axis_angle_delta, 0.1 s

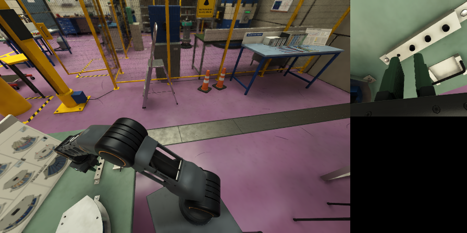R 417 394 70, 0 0 -100, 75 -66 0, 18. Base. Camera 13 130 674, 63 -32 -71, -45 -89 0

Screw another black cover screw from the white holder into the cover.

position: 0.6 -0.3 -2.2; rotation: -0.15 -0.33 -0.93 1.5
